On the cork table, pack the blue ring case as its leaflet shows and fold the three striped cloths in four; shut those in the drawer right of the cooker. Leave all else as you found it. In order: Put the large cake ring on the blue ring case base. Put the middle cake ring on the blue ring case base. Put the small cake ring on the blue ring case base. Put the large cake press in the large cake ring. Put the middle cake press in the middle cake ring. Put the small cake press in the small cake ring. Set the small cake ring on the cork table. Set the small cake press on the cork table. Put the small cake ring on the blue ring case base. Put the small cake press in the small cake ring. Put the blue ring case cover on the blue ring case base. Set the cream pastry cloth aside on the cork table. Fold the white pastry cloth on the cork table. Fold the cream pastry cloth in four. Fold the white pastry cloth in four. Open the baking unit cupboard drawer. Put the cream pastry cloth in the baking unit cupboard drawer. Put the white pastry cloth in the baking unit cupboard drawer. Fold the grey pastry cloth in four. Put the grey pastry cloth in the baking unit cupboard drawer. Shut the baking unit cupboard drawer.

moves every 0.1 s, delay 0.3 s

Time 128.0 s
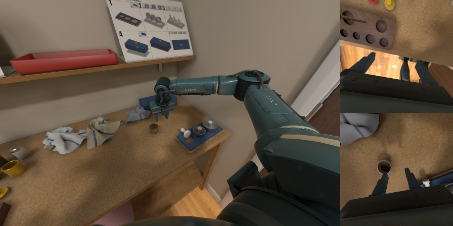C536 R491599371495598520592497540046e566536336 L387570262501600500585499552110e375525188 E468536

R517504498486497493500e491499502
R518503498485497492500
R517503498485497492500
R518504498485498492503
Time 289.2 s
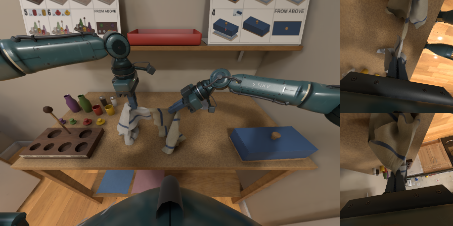C542 R500577338423563500500500400002e605538295 L466572338502600500499500400003e403519296 E500541

hold
R510502502
R512502502
R513501501
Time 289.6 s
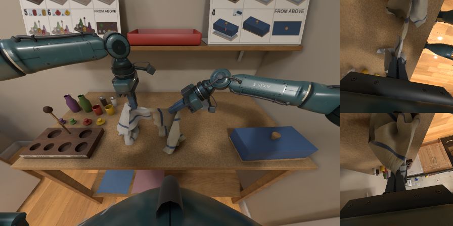C542 R500577338422563500500500400002e605538295 L466572338502600500499500400003e403519296 E500541

R512501501
R511502502
R510502502
hold
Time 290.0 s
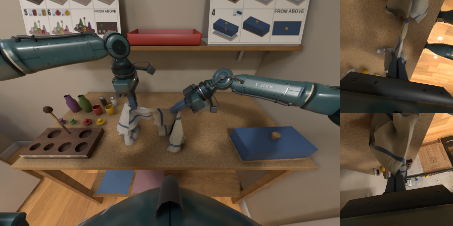C542 R502577338422563500500500400002e607539294 L466572338502600500499500400003e403519296 E500541

hold
hold
hold
hold
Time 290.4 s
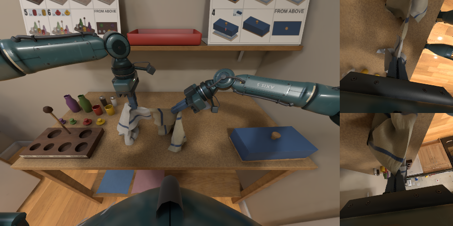C542 R503577338422563500500500400002e607539293 L466572338503600500499500400003e403519296 E500541

hold
hold
hold
hold
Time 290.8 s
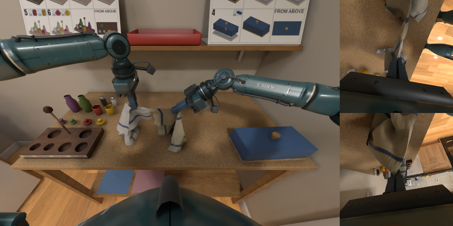C542 R503577338422563500500500400002e607539293 L466572338503600500499500400003e403519296 E500541

hold
hold
Re502493498
Re501481498
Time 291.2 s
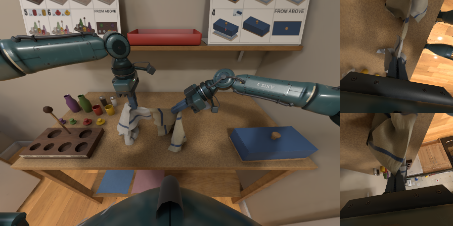C542 R503577338422563500500500400002e607539293 L466572338503600500499500400003e403519296 E500541

Re501474497
R507501502e498473498
Re498473497
Re497475497
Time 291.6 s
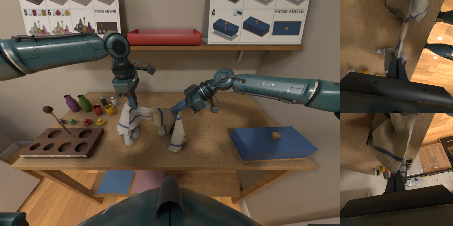C542 R503577338422563500500500400002e607536294 L466572338503600500499500400003e403519296 E500541

Re495474497
Re493474497
Re493475497
R507502502e492477497
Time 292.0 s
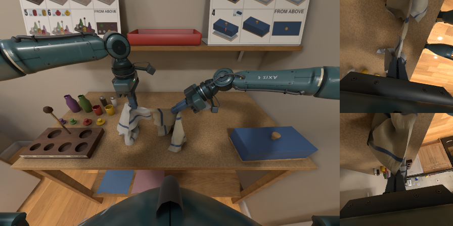C542 R503577338423563500500500400002e604523293 L466572338502600500499500400003e403519296 E500541

Re491477497
R503501502500504499500
R497500502500508499500
R492500501500511498500
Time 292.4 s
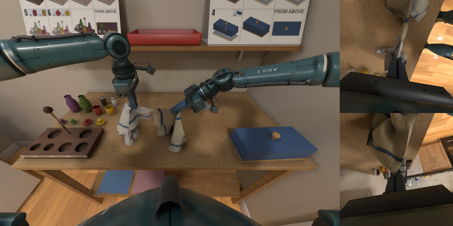C542 R503577338423563500500500400002e599513293 L466572338502600500499500400003e403519296 E500541

R491499501500512498500
R491499501500514500500
R493500501501515501500
R495500502501515502500
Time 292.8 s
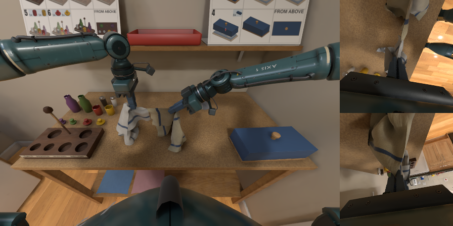C542 R500577339424564509489500401002e597510293 L465573338501600500499500400003e403519296 E500541

R497500502501515502500
R498500501501515502500
R499499501502515502500
R499500501502515502500
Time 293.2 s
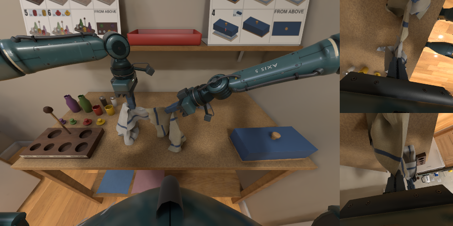C542 R497577339426562528465501406002e592502291 L464573339500600500499500400003e403519296 E500541

R499500501501515502500e485489499
R499500501501515502500
R500500502501515502500
R500500502502516502500
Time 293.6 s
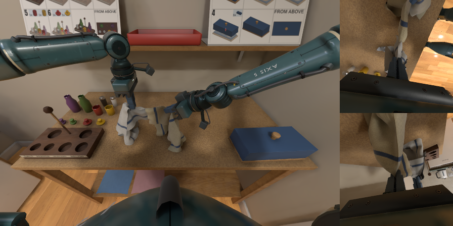C542 R497576340433559545445501416002e586496290 L464573339500600500499500400003e403519296 E500541

R499500501502516502500
R499500500501515502500
R500499501501515502500e486500504
R500499502502515502500e490506507
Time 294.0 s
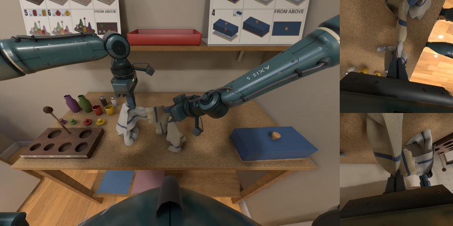C542 R497576340442556559430501429002e581493290 L464573339500600500499500400003e403519296 E500541

R500500502503516501500e488508509
R500501501503516501500
R501500501502516501500
R501500502502516501500
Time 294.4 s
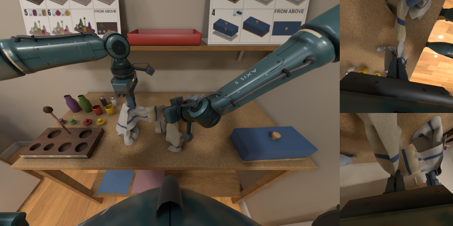C542 R496576341454552572416500446003e574492292 L464572339500600500499500400003e403519296 E500541

R500499502503516500500
R500500501503516500500
R501499501503516500500
R501500501503516501500
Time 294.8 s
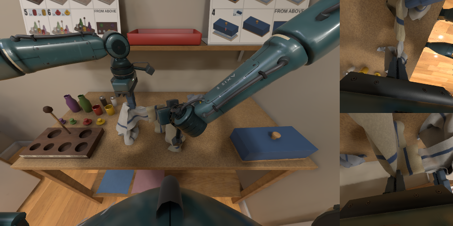C542 R496576341474549583405501470003e562494295 L465572339500600500499500400003e403519296 E500541

R501500501503517501500
R501500501503517500500
R502499501503517500500
R502499501502514504500
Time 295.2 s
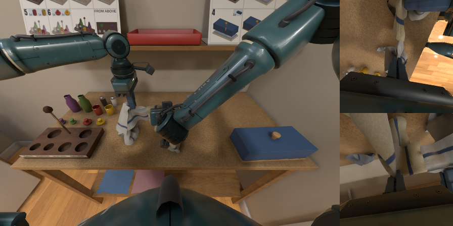C542 R496576341491545589401501489003e554495296 L465572339500600500499500400003e403519296 E500541

R501500501502511510500
R500500501503508513500
R500499501504508514500
R501500501503508514500
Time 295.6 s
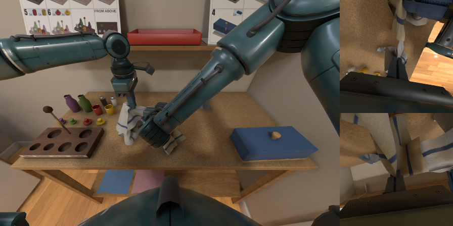C542 R496575341508542590401497510004e545498297 L465572339500600500499500400003e403519296 E500541

R501500502503507514500
R501499502503507514500
R501499502503508514490
R501499502503508514500
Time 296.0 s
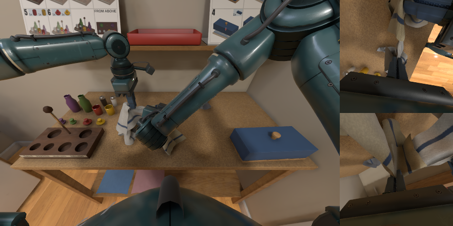C542 R495576341509540591406474520004e545502299 L465572339501600500499500400003e403519296 E500541

R501500502503508515500
R501499503503508515500
R501499503503508514500
R502499502504508514500e501507504
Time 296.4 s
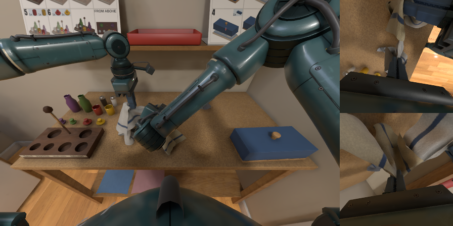C542 R494575341510538592415455528004e546505301 L465572339501600500499500400003e403519296 E500541

R503500502503508514500
R503500502503508514500
R503499503503509515500e501504502
R503499503503509515500e498501500
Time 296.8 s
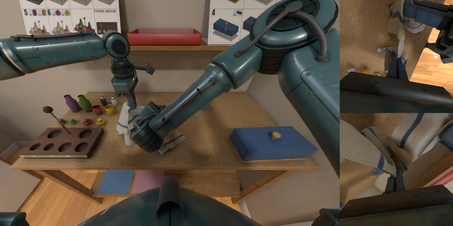C542 R494576341511537592429437533003e546509303 L465572339501600500499500400003e403519296 E500541

R503499503503509514500
R503500503503509514500
R504500503504509514500
R504500503504509514500
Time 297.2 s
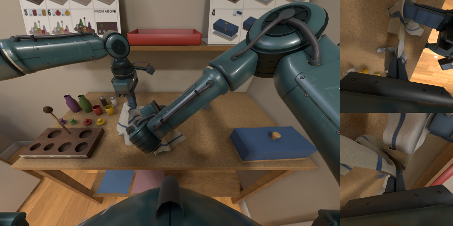C542 R493575341513536593445425536003e546510303 L465572339501600501499501400003e403519296 E500541

R504499503503508514500
R504499503503508515500
R504500503503509515500
R504500503503510514500
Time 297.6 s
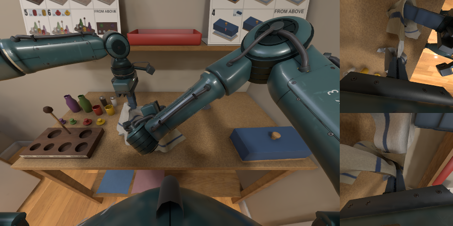C542 R493575341515535593468413538003e546514305 L465572339502600501499501400003e403519296 E500541

R504500503503509514500
R505499504504509514500
R505500504504509514500e501507502
R505500503503508511500
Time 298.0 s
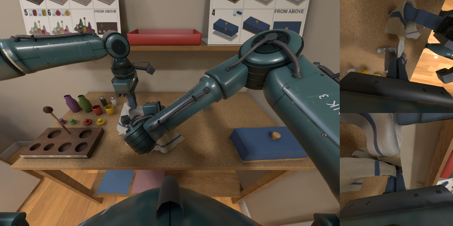C542 R492575341517535592487408537002e547518306 L466572339502600501499501400003e403519296 E500541

hold
hold
R506499504
hold
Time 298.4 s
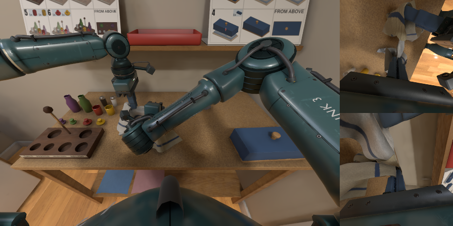C542 R492576340518534592506406534002e546520307 L466572339502600501499501400003e403519296 E500541

hold
R506500504
hold
hold
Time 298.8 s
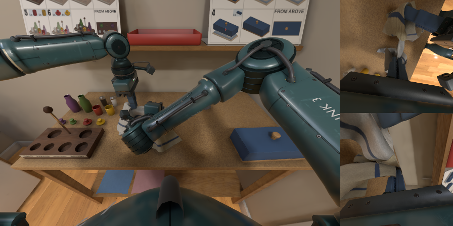C542 R492575340518534592506406534002e546521307 L466572339502600501499501400003e403519296 E500541

hold
hold
hold
hold
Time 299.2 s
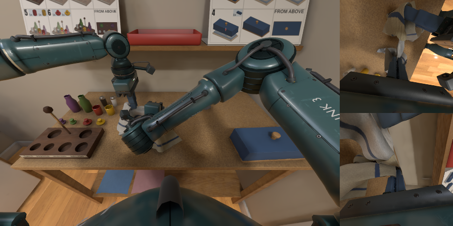C542 R492575341518534592506406534002e546521307 L466572339502600501499501400003e403519296 E500541

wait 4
R508500504
R511500503
R512499503
R512499504
R511500505
R511500505
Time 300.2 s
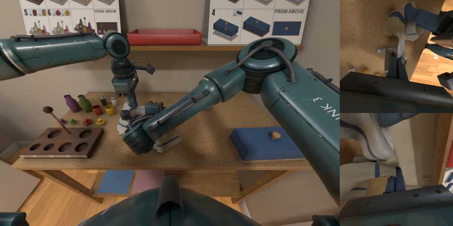C542 R493576340518534592506406534002e547521307 L466572339502600501499501400003e403519296 E500541

hold
hold
hold
R512500505
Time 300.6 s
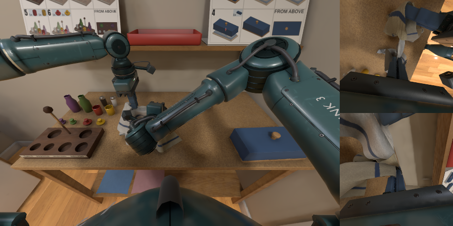C542 R494575340517534592506406534002e548520307 L466572339503600501499501400003e403519296 E500541

R514500505
R516500505
R516500505
R515500505
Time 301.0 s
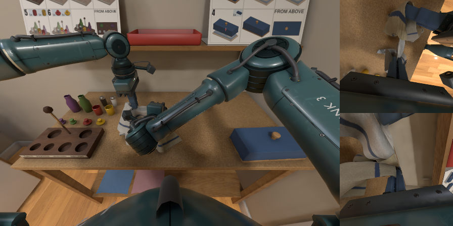C542 R494575340516534592506406534002e549520307 L467572339504600501499501400003e403519296 E500541

hold
R514500506
hold
hold
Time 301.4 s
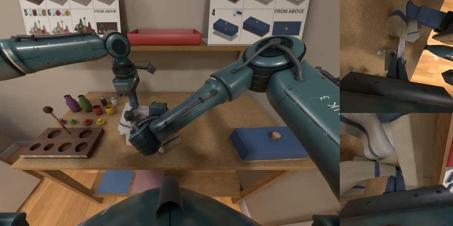C542 R495575340515534593506406534002e550520307 L467572339504600501499501400003e403519296 E500541

hold
R516500506
R518500506
R519500506
R520500506
R519500506
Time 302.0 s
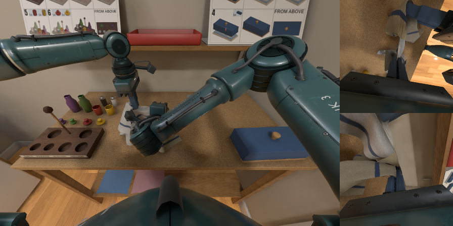C542 R496575340515534593506406534002e551520307 L468572339505600501499501400003e403519296 E500541

R518500506
hold
hold
hold
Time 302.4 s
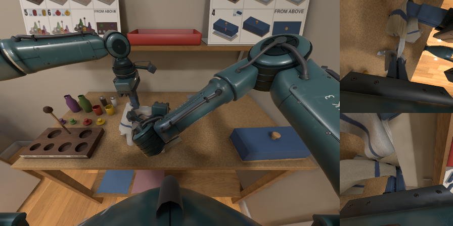C542 R497575340514534593505406534002e552519307 L468572339505600501499501400003e403519296 E500541

R520500507
R522500507
R523501507
R523501507
hold
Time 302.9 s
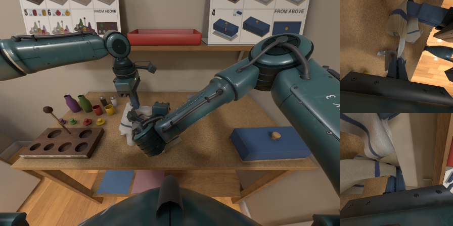C542 R497575340514534593505406534002e553519307 L468572339506600501499501400003e403519296 E500541

R522501507
hold
hold
hold
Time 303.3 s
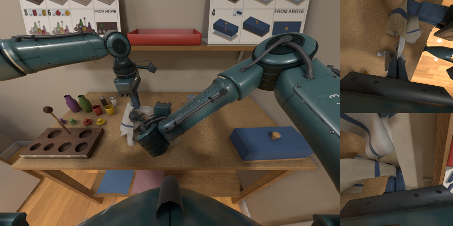C542 R498575340513534593505406534002e554519307 L469572339506600501498501400003e403519296 E500541

R523501508
R525501507
R526501507
R527501508
R499500500500500500500 L500500500500500500500
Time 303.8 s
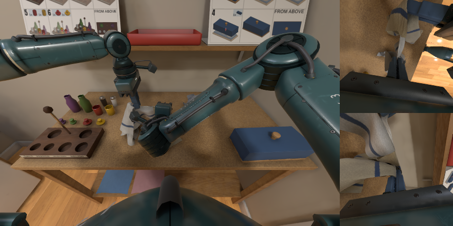C542 R499575340512534593505406534002e555519307 L469572339507600501498501400003e403519296 E500541

hold
hold
hold
hold
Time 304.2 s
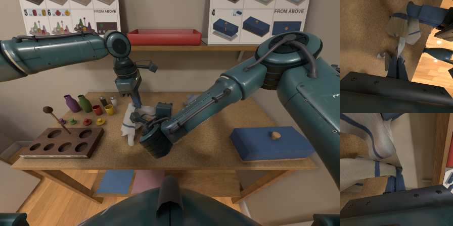C542 R498575339511534593504406534002e555519308 L470572339509600501498502400003e403520296 E500541

hold
hold
hold
hold
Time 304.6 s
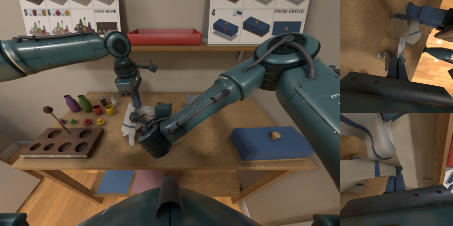C542 R498575339511534593505406534002e555519308 L470572339508600502498502400003e403520296 E500541

hold
hold
hold
hold
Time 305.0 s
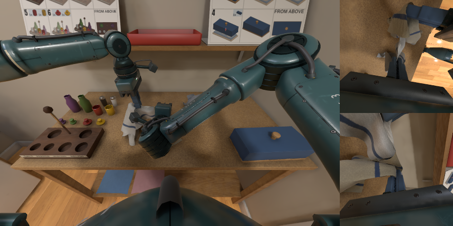C542 R498575339511534593505406534002e555519308 L470572339508600502498502400003e403520296 E500541

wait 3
R497500502
R492500502
R489500502
R489500501500500499500
R491500501499498495500
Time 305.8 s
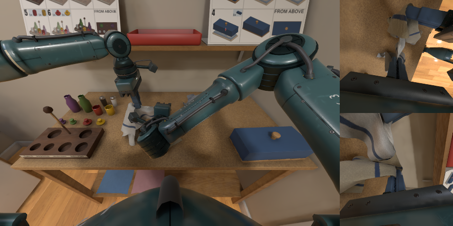C542 R497575339512534593505406534002e553519308 L470572339508600501498502400003e403520296 E500541

R494501501498495489500
R497501501498494487500
R499501501498493487500e496489496 L500500500
R499501501498493486500
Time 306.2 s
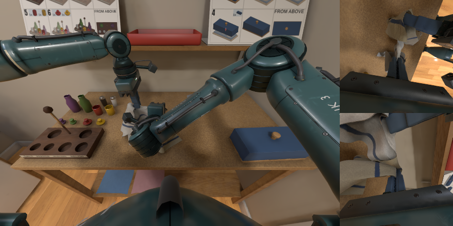C542 R493575339512535593496407535002e550519307 L469572339507600501498501400003e403520296 E500541

R499501500497494486500
R499502500497494486500
R500502501498494486500
R500501501498494486500
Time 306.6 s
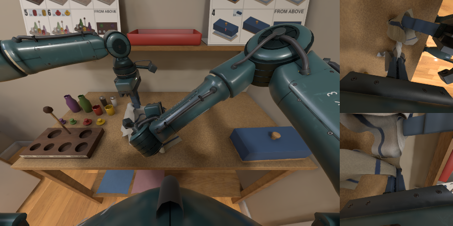C542 R492576340510535593477410536002e549516306 L469572339507600501498501400003e403520296 E500541

R499501501498494486500
R500501501498494486500
R500501500497494486500
R499501500497494486500
